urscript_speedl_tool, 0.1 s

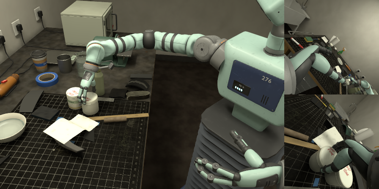R -213 610 803, 0 100 0, -41 0 -91, 64, tips 13 2 105, 18 79 106, 3 78 105. L 163 355 308, -57 -1 82, 80 -25 55, 81, tips 13 10 103, 18 -89 104, 3 -89 105. Camera 687, 2 59 81, 100 -3 0

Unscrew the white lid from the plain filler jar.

speedl(in_tool([0.010, 0.008, -0.099, 0.00, 0.00, 0.00]), a=5) # right
rq_move(99) # right
set_thumb([0.000, 0.000, 0.000]) # right
set_index([0.000, 0.000, 0.000]) # right
set_middle([0.000, 0.000, 0.000]) # right
speedl(in_tool([-0.062, -0.003, 0.092, 0.10, -0.04, -0.06]), a=5) # left
rq_move(0) # left
set_thumb([0.000, 0.000, 0.000]) # left
set_index([0.000, 0.000, 0.000]) # left
set_middle([0.000, 0.000, 0.000]) # left
